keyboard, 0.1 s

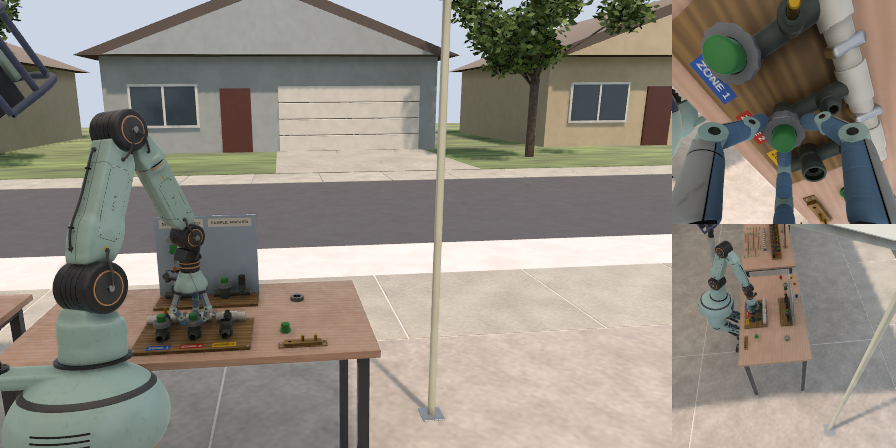R -423 617 1419, 0 100 0, 81 0 59, 42, tips 0 -29 147, 25 15 146, -25 14 146. Base. Camera 685, 0 23 97, 100 1 0

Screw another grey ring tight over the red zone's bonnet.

> e12 x15
